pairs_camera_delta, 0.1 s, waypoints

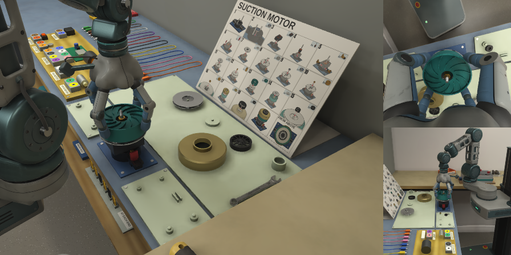R -160 -24 788, -2 82 58, 43 -52 74, 104, tips 0 -62 157, 62 0 158, 0 62 158, -61 0 158. Base. Camera 1349, 1 -81 -58

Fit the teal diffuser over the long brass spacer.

position x=+0 y=+5 z=+3 rotation rx=+0.1 ry=+0.3 rz=-0.4 grip=-15 thumb thumb_x=+0 thumb_y=+12 thumb_z=-1 index index_x=-21 index_y=+0 index_z=-2 middle middle_x=+0 middle_y=-21 middle_z=-2 ring ring_x=+21 ring_y=+0 ring_z=-2 | base forward=+0 left=+0 turn_left=+0.0
